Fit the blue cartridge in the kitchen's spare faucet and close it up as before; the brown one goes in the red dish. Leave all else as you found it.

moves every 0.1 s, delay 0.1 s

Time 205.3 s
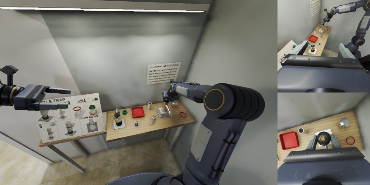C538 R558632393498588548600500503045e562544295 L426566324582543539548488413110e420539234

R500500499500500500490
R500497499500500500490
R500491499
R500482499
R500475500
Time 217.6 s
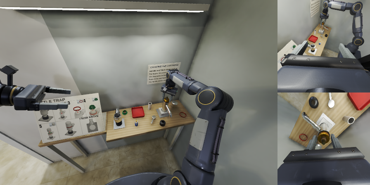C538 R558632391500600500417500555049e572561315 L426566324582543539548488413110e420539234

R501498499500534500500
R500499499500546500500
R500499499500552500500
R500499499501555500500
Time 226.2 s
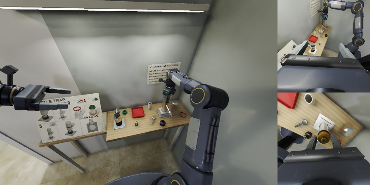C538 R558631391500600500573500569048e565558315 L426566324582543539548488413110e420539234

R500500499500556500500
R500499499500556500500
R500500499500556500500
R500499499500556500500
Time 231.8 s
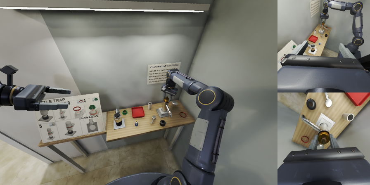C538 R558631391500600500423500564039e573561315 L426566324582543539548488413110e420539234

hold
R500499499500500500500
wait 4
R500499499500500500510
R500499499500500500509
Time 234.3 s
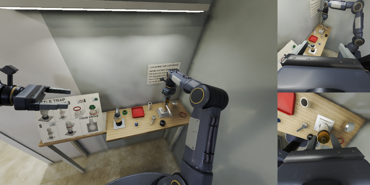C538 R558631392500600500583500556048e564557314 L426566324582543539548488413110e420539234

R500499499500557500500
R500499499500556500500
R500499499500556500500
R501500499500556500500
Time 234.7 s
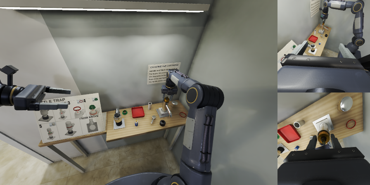C538 R558631391500600500599500489048e560556314 L426566324582543539548488413110e420539234

R501500499500556500500
R500500499500555500500
R500499499500556500500
R500499499500557500500
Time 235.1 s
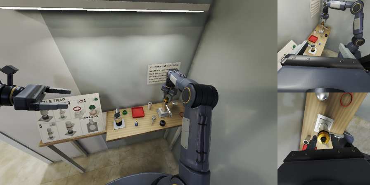C538 R558631391500600500553500415048e556556315 L426566324582543539548488413110e420539234

R500499499501556500500
R500500499501555500500
R500500499500556500500
R500500499500551500500
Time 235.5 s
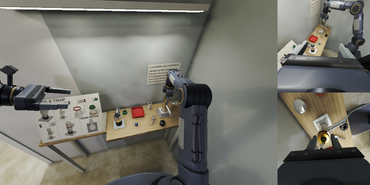C538 R558631391500600500484500401048e551555315 L426566324582543539548488413110e420539234

R501499499500544500500
R501499499500529500500
R501500499500514500500
R500500499
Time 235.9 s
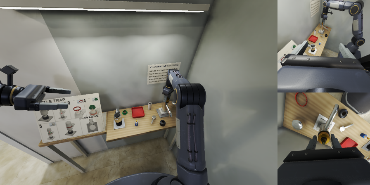C538 R558631391500600500429500430048e547556316 L426566324582543539548488413110e420539234

hold
hold
R500499499500500500460
R500499499500500500460
R500499499500500500460
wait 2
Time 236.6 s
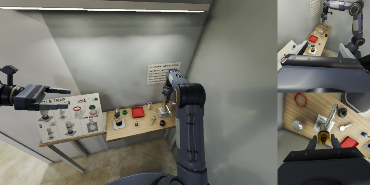C538 R558631391500600500428500430048e547556316 L426566324582543539548488413110e420539234

R501500499500500500460
hold
hold
R500500499500492500500
R500500499500479500500
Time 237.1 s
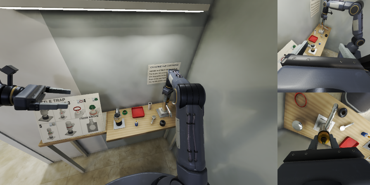C538 R558631391500600500428500431039e547556316 L426566324582543539548488413110e420539234

R500500499500465501500
R500500499500454501500
R500500499500447500500
R500499499500444500500
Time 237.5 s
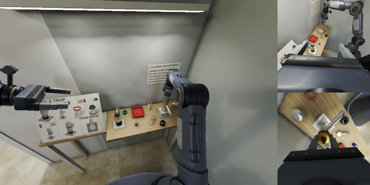C538 R558631392500600500465500406039e550556315 L426566324582542539548488413110e420539234

R500499499500444501500
R500499498500443501500
R500499498500443500500
R500499498499444500500
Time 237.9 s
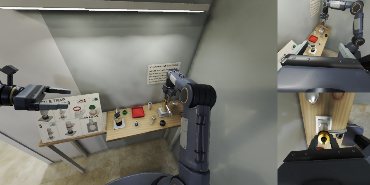C538 R558631392500600500534500406039e555556315 L426566324582542539548488413110e420539234

R500499498499444500500
R500499498499444500500
R500499498499443500500
R500499498499444500500
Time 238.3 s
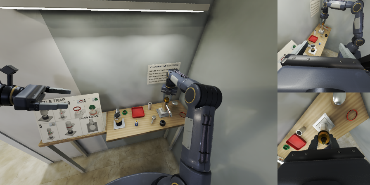C538 R558631392500600500595500469039e559556315 L426566324582543539548488413110e420539234

R501499498500443500500
R501499498500443500500
R501499498499444500500
R501499498499445500500
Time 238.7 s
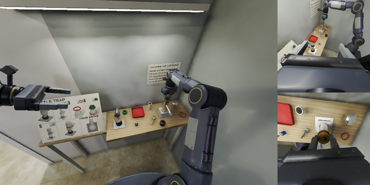C538 R558631391500600500592500539039e564557314 L426566324582543539548488413110e420539234

R501499498500443500500
R501499498500443500500
R501499498500444500500
R501499498500444500500
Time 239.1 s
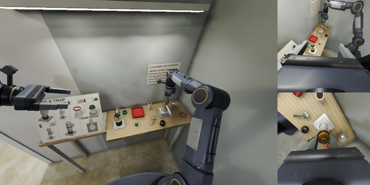C538 R558631391500600500527500596039e567558315 L426566324582543539548488413110e420539234

R501498499500445500500
R501498499500444500500
R501498499500448500500
R501499499500457500500
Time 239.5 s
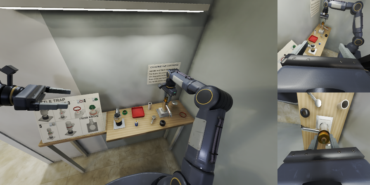C538 R558631391500600500449500586039e571560315 L426566324582542539548488413110e420539234

R501499499500471500500
R501499499500486500500
hold
hold
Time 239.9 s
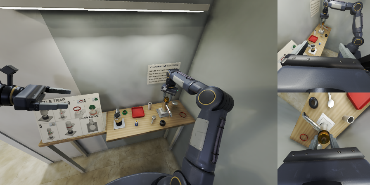C538 R558630391500600500417500556039e573561315 L426566324582543539548488413110e420539234

R500492499
R500484499
R500477499
R500477499
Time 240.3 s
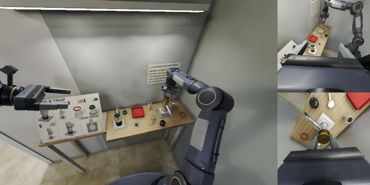C538 R558628391500600500417500556039e572560315 L426566324582543539548488413110e420539234

R500479499
R500483499
R500490499
R500496499
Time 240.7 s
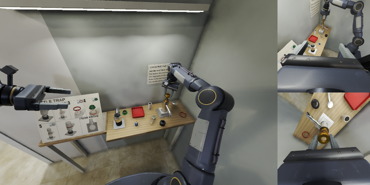C538 R558619391500600500417500556039e571559314 L426566324582543539548488413110e420539234

hold
hold
R507497496500504500500
R514495492500509500500
R521497488500514500500
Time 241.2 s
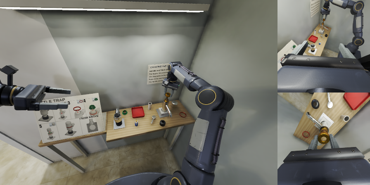C538 R559618391500600500418500557039e571559314 L426566324582543539548488413110e420539234

R524502487500517500500
R524510488500519500500
R521516489500520500500
R519523489500521500500
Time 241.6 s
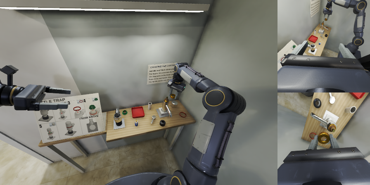C538 R568619387500600500433500574039e575556309 L426566324582543539548488413110e420539234

R517526491500520500500
R514532492500520500500
R513535493500519500500
R512538493500520500500
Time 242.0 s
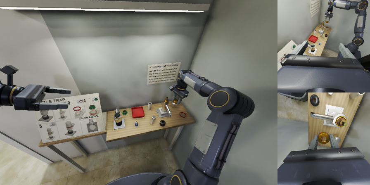C538 R575631383500600499458500591039e578556307 L426566324582543539548488413110e420539234

R512540494500520500500
R510541494501520500500
R510540494501519500500
R510543494500518500500
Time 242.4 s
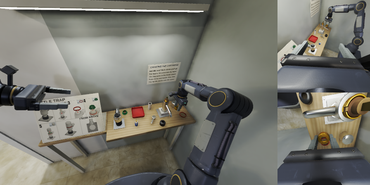C538 R580647381500600500485500599039e579559309 L426566324582543539548488413110e420539234

R509543495500516500500
R506538496500510500500
R502530498
R500519499500501499500
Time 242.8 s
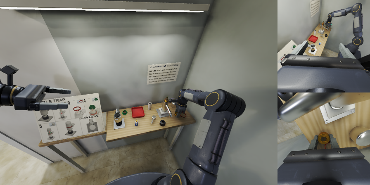C538 R583665379499600500507501600039e581564313 L426566324582543539548488413110e420539234

R500511499
R500504499501500500500
hold
hold
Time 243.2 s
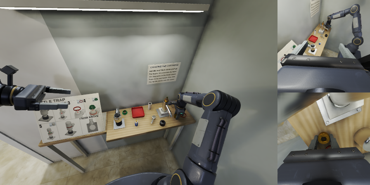C538 R583671379500600500508500600039e581566316 L426566324582543539548488413110e420539234

hold
R500499499
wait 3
R500500500500500500515
hold
hold
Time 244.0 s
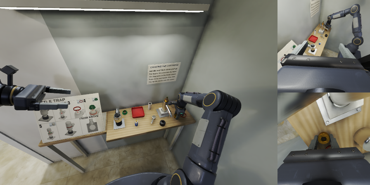C538 R583670379500600500508500600039e581566315 L426566324582543539548488413110e420539234

hold
R500499499
hold
R500495499
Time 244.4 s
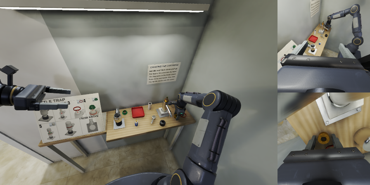C538 R583671379500600500508500600054e581566315 L426566324582543539548488413110e420539234

R500486499
R497474500501503501500
R492460503503512503500
R487452505505521506500
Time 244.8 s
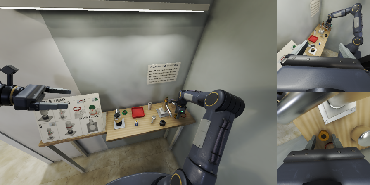C538 R583664379499600501512499599054e581564313 L426566324582543539548488413110e419539234

R483448507507530509500
R481449509508534510500
R480448510509537510500
R480448510509537510500
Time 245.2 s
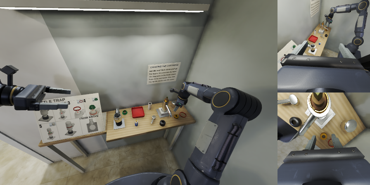C538 R576642383490598514553493585054e579555304 L426566324582543539548488413110e420539234

R481450510509536510500
R480452511509536510500
R479455511509536510500
R478466512510535509500
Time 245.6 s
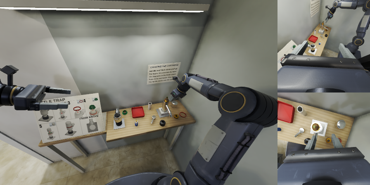C538 R567622388489594533589495546054e574547294 L426566324582543539548488413110e420539234

R475487513510533507500
R477509512508525504500
R486524507504514502500
R496527501
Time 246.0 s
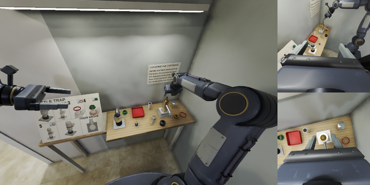C538 R558619393497588547600500506054e569543291 L426566324582543539548488413110e420539234

R501522498
R501514498
hold
hold
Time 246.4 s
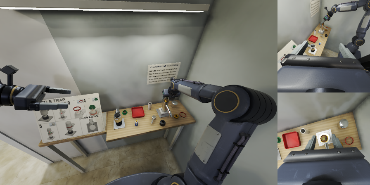C538 R558627393498588547600500504054e568544294 L426566324582543539548488413110e420539234

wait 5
R500500499500500500460
R500500499500500500460
R500500499500500500460
hold
R500499499500500500460
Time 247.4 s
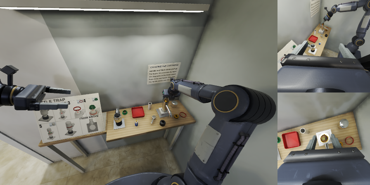C538 R558628393498588547600500504042e568545294 L426566324582543539548488413110e420539234

R500499499500500500472
R500499499
hold
hold
hold
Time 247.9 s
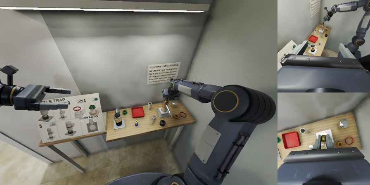C538 R558628393498588547600500504016e568545294 L426566324582543539548488413110e420539234

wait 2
R500497499
R500492499
R500484499
R500476499501500500500
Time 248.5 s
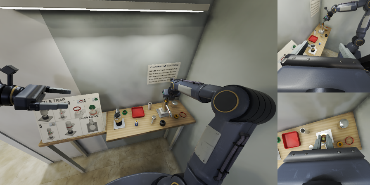C538 R558628393498588547600500504015e568545294 L426566324582543539548488413110e420539234

R500472499
R500474498
R500476499
R500489497
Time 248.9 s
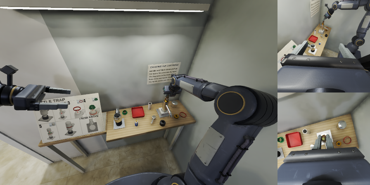C538 R558618393498588547600500504015e568543290 L426566324582543539548488413110e420539234

R500500500
R500503500
hold
R496500498
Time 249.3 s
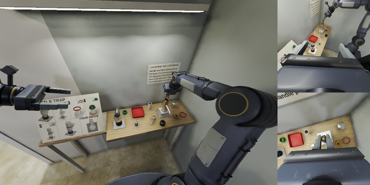C538 R558616393498588547600500504015e568543290 L426566324582543539548488413110e420539234

R485499498
R472502498
R458507498500499500500
R450514498
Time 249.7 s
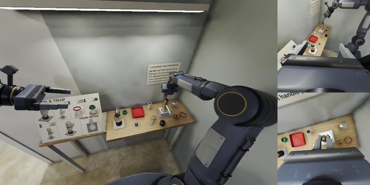C538 R552616393498588547600500504015e566543291 L426566324582543539548488413110e420539234

R446520498500498500500
R449525498
R451529498
R453533498500499501500
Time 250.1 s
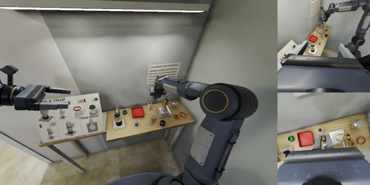C538 R531624392497588547600500506015e558544296 L426566324582543539548488413110e420539234

R455534498500498500500
R456536498500498500500
R457535498
R463531498
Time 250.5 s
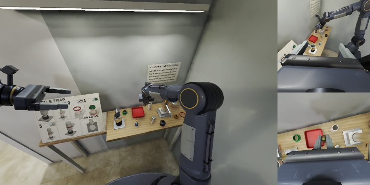C538 R511639392497588547600500508015e545547305 L426566324582543539548488413110e420539234

R472524498500499500500
R481516499
R492506499
R498501499
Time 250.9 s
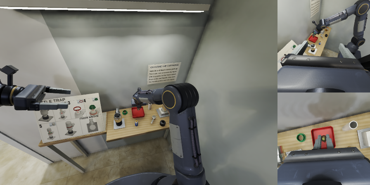C538 R499649392496588547600499509015e535552310 L426566324582542539548488413110e420539234

hold
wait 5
R501499500
hold
hold
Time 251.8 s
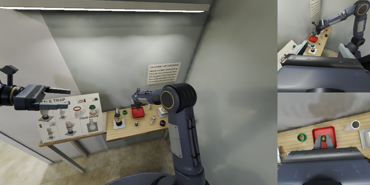C538 R498650392496588547600500509015e534552310 L426566324582542539548488413110e420539234

hold
R501509499
R501518499501500501500
R501522499
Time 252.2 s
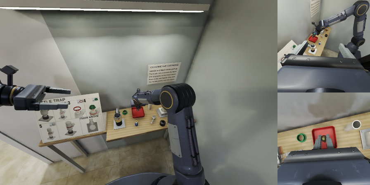C538 R498652392496588547600500509015e533553310 L426566324582542539548488413110e420539234

R501518499
R501514498
R501509499
R501504499
